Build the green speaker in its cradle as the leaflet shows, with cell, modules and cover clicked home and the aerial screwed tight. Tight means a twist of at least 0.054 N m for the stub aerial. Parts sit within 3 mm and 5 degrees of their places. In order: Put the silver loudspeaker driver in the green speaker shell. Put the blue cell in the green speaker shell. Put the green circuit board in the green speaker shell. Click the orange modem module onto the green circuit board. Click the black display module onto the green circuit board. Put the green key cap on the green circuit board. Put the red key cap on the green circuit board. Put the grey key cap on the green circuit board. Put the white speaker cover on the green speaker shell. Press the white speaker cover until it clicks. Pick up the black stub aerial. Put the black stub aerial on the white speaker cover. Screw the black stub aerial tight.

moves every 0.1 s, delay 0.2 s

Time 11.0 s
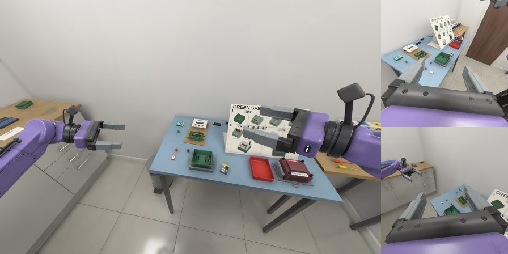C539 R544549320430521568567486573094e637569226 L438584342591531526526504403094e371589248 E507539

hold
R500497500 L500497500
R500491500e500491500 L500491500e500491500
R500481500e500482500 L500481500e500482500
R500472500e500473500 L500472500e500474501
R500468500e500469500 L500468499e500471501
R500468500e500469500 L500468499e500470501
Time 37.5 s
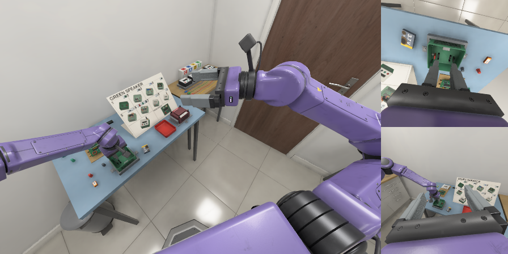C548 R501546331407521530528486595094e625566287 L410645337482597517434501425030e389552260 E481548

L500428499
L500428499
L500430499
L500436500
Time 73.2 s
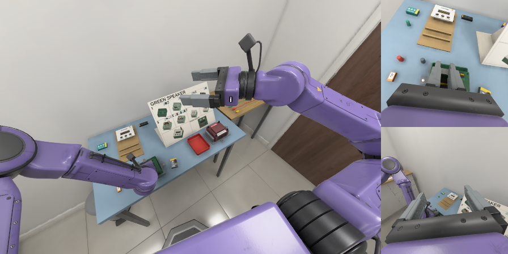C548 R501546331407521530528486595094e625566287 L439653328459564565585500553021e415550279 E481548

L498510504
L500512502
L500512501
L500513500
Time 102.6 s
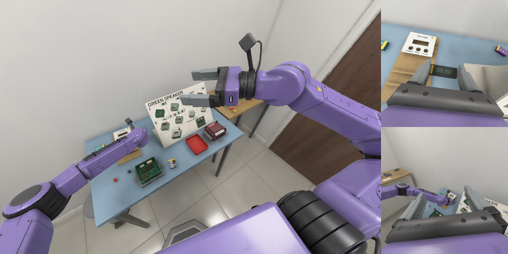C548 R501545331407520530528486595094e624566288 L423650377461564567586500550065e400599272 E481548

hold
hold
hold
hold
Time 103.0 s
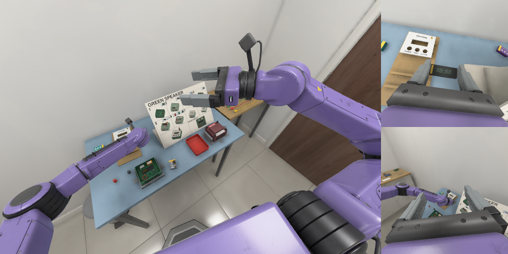C548 R501546330407521530528486595094e625566286 L423651376462564566586500550065e400599269 E481548

hold
hold
hold
hold
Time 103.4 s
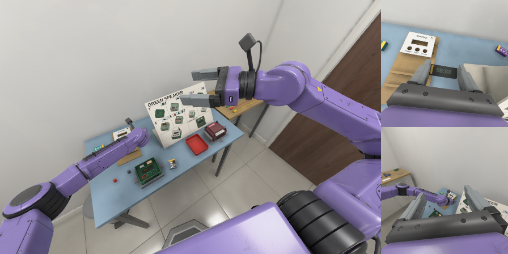C548 R501546330407521530528486595094e625566286 L423651376462564566586500550065e400599270 E481548

L504499491
L508499482
L514499468500499500500
L519498456
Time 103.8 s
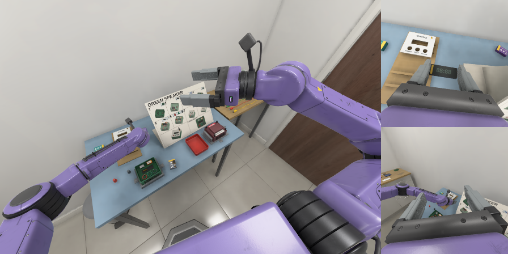C548 R501546331407521530528486595094e625566287 L423651376462564566586500550065e400599270 E481548

L525497444500498500500
L528496437500498500500
L530496432500497500500e485495487
L531497430
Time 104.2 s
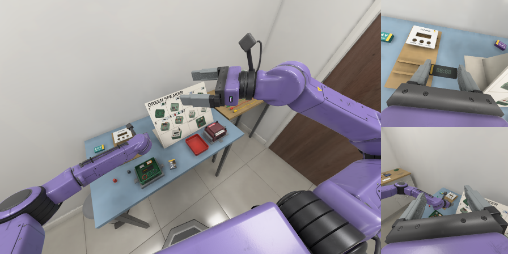C548 R501546331407521530528486595094e625566286 L428650365461564566586500551065e395597266 E481548

L531498428499497500500
L531499429
L528503436
L524508446499498500500
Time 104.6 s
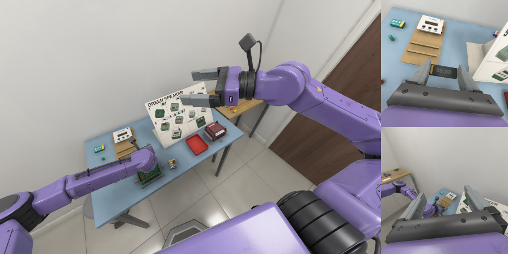C548 R501546331407521530528486595094e625566286 L437649344460564566585500552065e391596263 E481548

L518512459
L512514471
L507513483
L504511491
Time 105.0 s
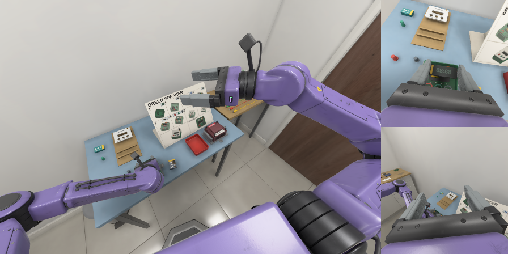C548 R501546331407521530528486595094e625566287 L445651326459564565584500554065e391595264 E481548

hold
hold
hold
hold
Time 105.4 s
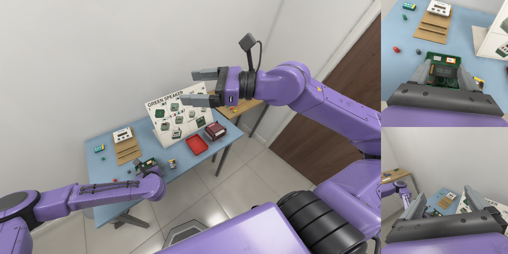C548 R501546331407521530528486595094e625566287 L447654322458564564584500555065e392596264 E481548

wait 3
L498501502
L496503505501499500500
L494504507
L493506508501499501500
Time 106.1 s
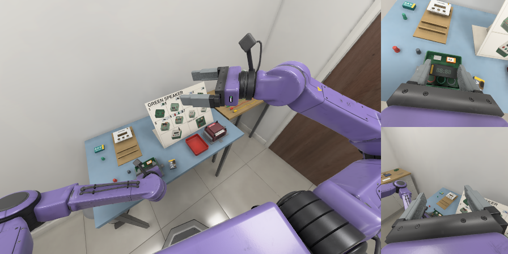C548 R501546331407521530528486595094e625566287 L447654322458564564584500555065e392596264 E481548

L494507507
L495508506
L497508504501500500500e500508496
L498508502
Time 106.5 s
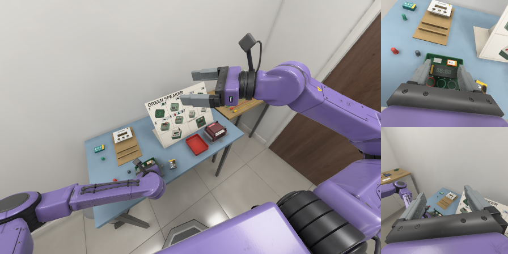C548 R501546331407521530528486595094e625566287 L445656324457564564583500556065e392597264 E481548

L499509501
L499509501
L499509501
L499510501
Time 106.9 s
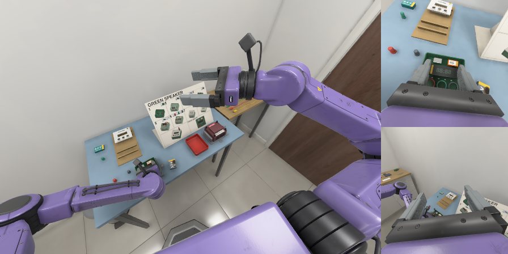C548 R501546331407521530528486595094e625566287 L444659325457563565583500556065e392599263 E481548

L499511501
L498512502
L498513502
hold
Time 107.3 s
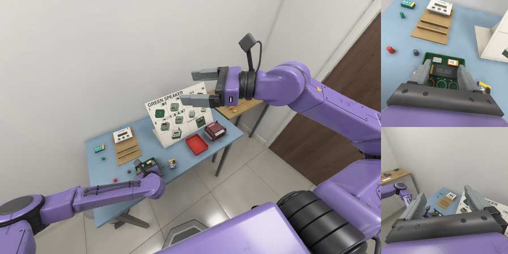C548 R501546331407521530528486595094e625566287 L444660326457562565583499555065e392600263 E481548

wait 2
L499505501499500499500
L499499499500500500500
L500498499
hold
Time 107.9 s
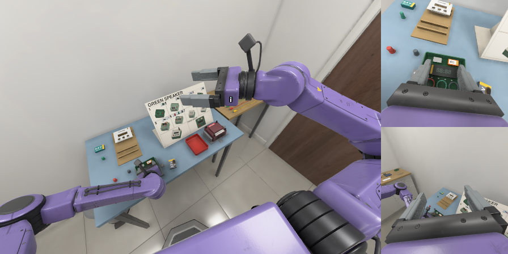C548 R501546331407521530528486595094e625566288 L444660326457562566583500555065e393600264 E481548

hold
L500498499
hold
hold
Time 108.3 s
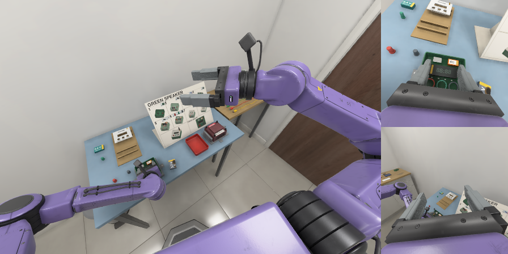C548 R501546330407521530528486595094e625566286 L444660325457562565583500555065e393599263 E481548

hold
hold
hold
L500501500
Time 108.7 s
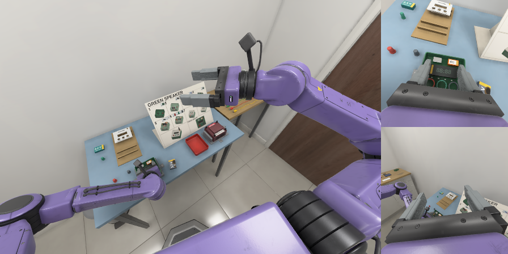C548 R501546330407521530528486595094e625566286 L444659325457562565583500555065e393599263 E481548

L500502500500500500510
L500502500500500500507
hold
hold
hold
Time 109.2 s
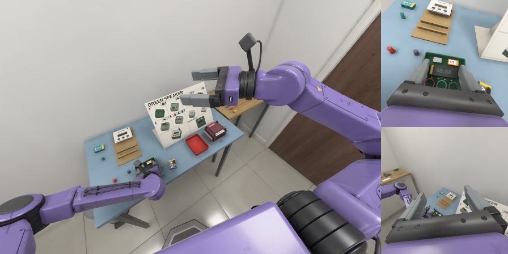C548 R501546331407521530528486595094e625566287 L444660325457562566583500555072e393600263 E481548

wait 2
L500496500
L499491500
L497483500
L493476501500499500500
L484473503500498500500
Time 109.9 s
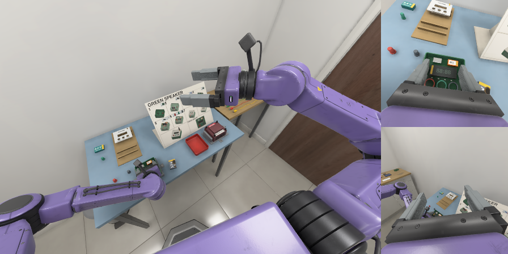C548 R501546331407521530528486595094e625566286 L444659325457562566583500555072e393599263 E481548

L474473506500497500500
L460478509500496500500
L449485511499495500491
L439492513499494500500
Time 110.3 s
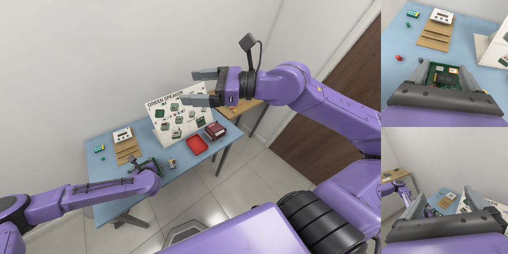C548 R501546331407521530528486595094e625566286 L437650327455562564582500557072e387594260 E481548

L433497514499494500489e476495463
L429500515500493499500e479497463
L427502515500493499493e483498466
L427503516500493499500
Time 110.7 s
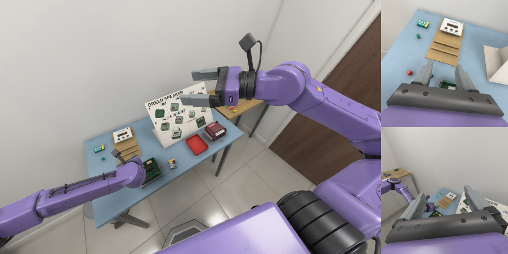C548 R501546331407521530528486595094e625566287 L421648330452563561579500562055e382591252 E481548

L427504515499493500493
L427504515499493500500
L429506515499493500500
L437509514500494499500
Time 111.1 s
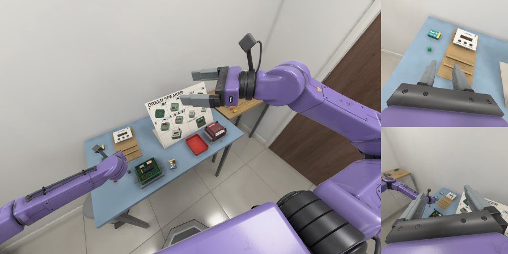C548 R501546331407521530528486595094e625566287 L399649335448563557574500567041e377591243 E481548

L446513511500495499500
L461515508
L473515505500498500500
L484513503
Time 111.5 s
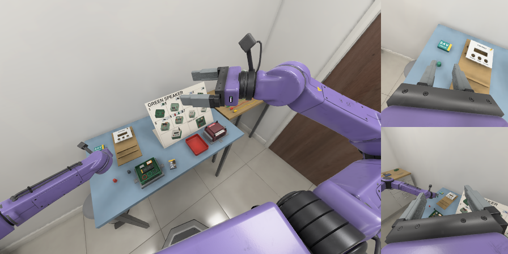C548 R501546331407521530528486595094e625566286 L380652340445564553569500572041e375590239 E481548

L492510501500499500500
hold
L500504500
hold
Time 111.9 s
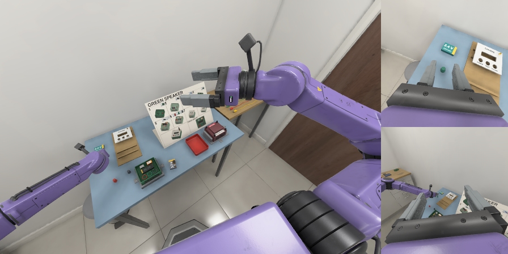C548 R501546331407521530528486595094e625566287 L374656341444564552568500573041e376591239 E481548

hold
L500500500
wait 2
L498503502
L496508505
L494514507
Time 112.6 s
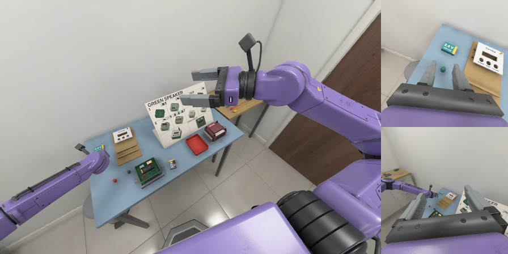C548 R501546331407521530528486595094e625566287 L374657341444564552568500573041e376591239 E481548

L493518509
L493521509e506512506
L494523508
L495521506
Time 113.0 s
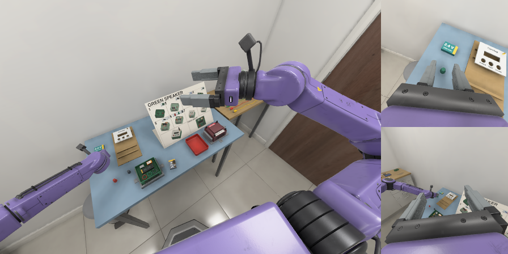C548 R501546331407521530528486595094e625566287 L373661343444564552568500573041e377594241 E481548

L497518503
L498512502
L499508501
hold
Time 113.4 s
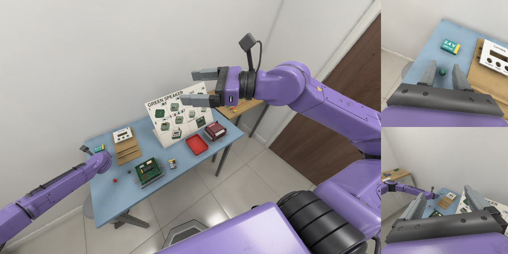C548 R501546331407521530528486595094e625566286 L371666345444564552568500573041e379597243 E481548

L500502500
hold
hold
L500500499500500500460
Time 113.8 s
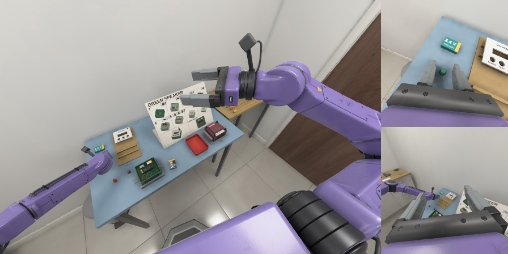C548 R501546331407521530528486595094e625566287 L371668345444564552568500573041e379597244 E481548

hold
L500500500
hold
hold
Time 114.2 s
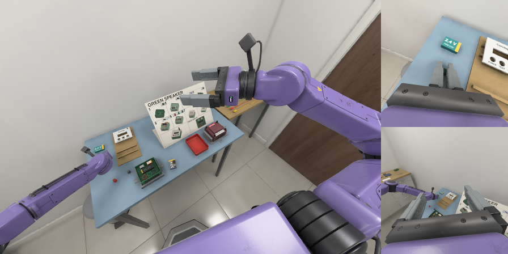C548 R501546331407521530528486595094e625566287 L371669345444564552568500573012e379597243 E481548

L500500500
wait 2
L500496500
L501490500
L504482498500501500500
L510476496
L520473492500502500500
L530473489500503500500
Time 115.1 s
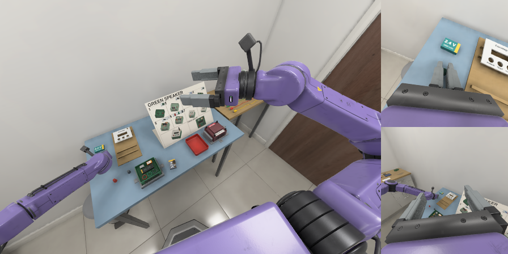C548 R501546331407521530528486595094e625566286 L372665345444564553568500573012e378595242 E481548

L542475485500504500500
L552478481500504500500
L560482478500505500500
L565486476500505500500e501500503
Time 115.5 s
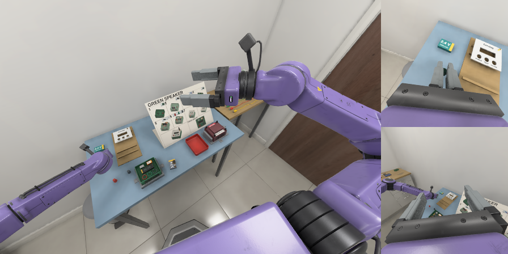C548 R501546331407521530528486595094e625566287 L381657341446564554571500571012e376592240 E481548

L568489475500506500500
L569490475500506500500
L570490475499506500500
L570490475499506500500
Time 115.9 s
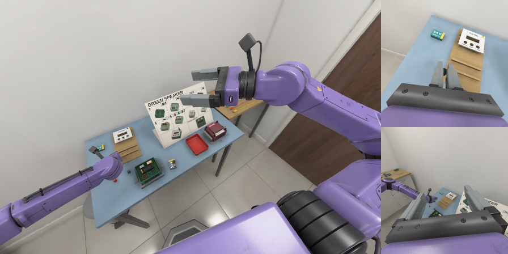C548 R501546331407521530528486595094e625566287 L398653335449564557574500567012e377592241 E481548

L570490475499506500500
L569490474500506500500
L569491474500506500500
L567493475500506500500e526502539
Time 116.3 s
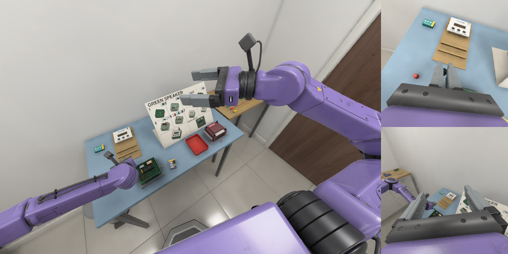C548 R501546331407521530528486595094e625566287 L422650326453564560579500561012e381592250 E481548

L560498478500505500500e528505537
L551504481500504500500
L538508485500503500500
L527510490
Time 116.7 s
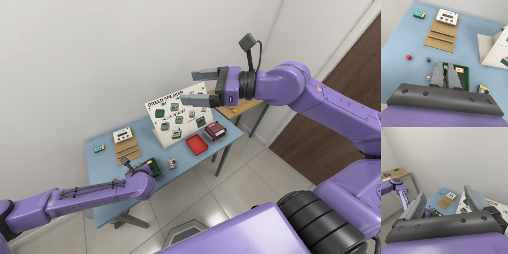C548 R501546331407521530528486595094e625566287 L439648320456564563582500557012e386592259 E481548

L515510494
L508509497
hold
hold
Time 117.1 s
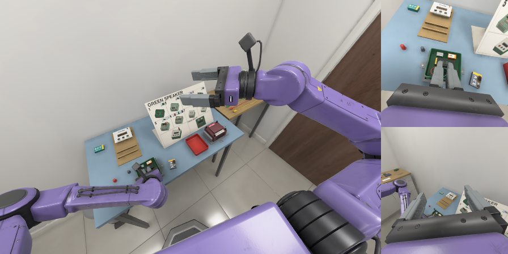C548 R501546331407521530528486595094e625566287 L449650316458564564583500555012e393594265 E481548

hold
L500501500
hold
hold
L498502502
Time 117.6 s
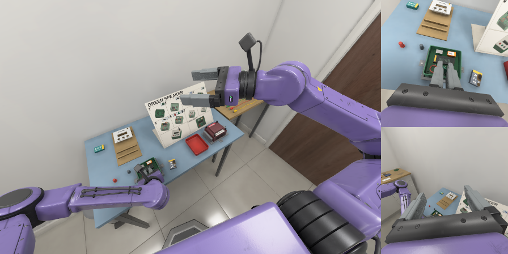C548 R501546331407521530528486595094e625566287 L450652316458564564584500555012e394595266 E481548

L497503504
L495505506
L495507507
L496509506
L497511505
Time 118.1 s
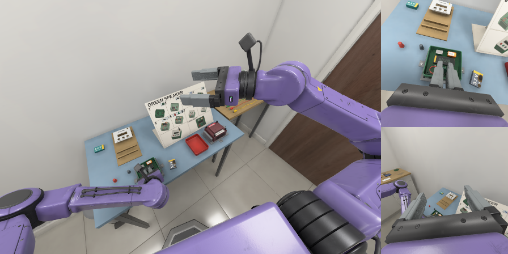C548 R501546331407521530528486595094e625566287 L450653317458564564583500555012e393596265 E481548

L498512503500501500500
L499512502
L500511501
L500510500
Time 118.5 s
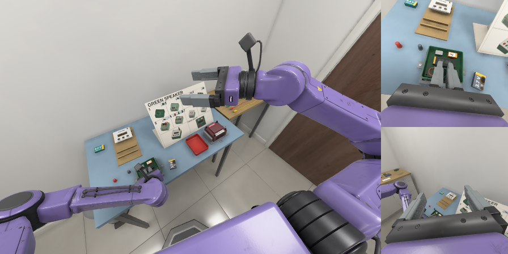C548 R501546331407521530528486595094e625566287 L449656318458564564584500555012e393597264 E481548

L500507500
L500505500
hold
hold
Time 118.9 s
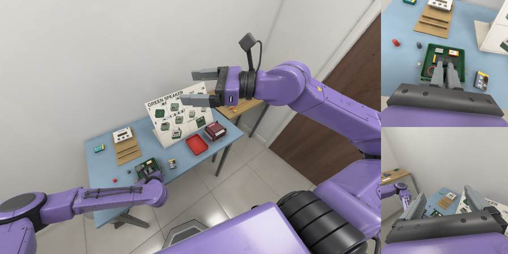C548 R501546331407521530528486595094e625566287 L448659319458564564584500554012e394599264 E481548

hold
L500502500
L500501500500500500510
L500500500500501500506
hold
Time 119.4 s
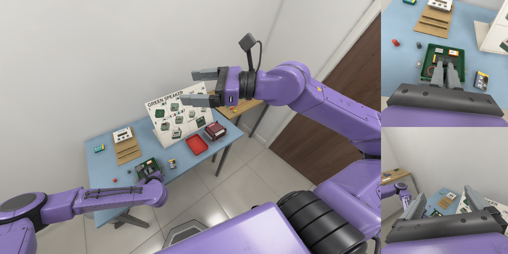C548 R501546331407521530528486595094e625566287 L448659319458564565584500554021e394599264 E481548

hold
L500499500500500500500
hold
L500499500
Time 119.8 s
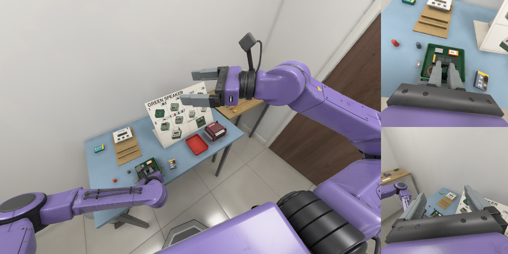C548 R501546331407521530528486595094e625566287 L449659319459564565584500554018e393599264 E481548

L500495500
L499490500
L497482499500499500500
L493475498500498500500
L485473497500495500500
